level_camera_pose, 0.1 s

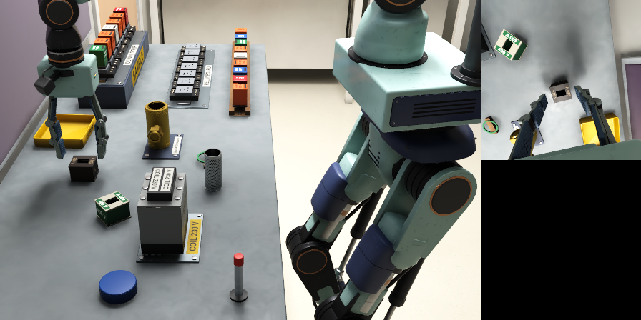R -313 591 1041, 1 100 0, -100 1 0, 68. Base. Camera 1451, 0 51 86, 100 0 0
R422648510501600500400501500068 B500500500

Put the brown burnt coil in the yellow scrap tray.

R422652510500600500400500500068
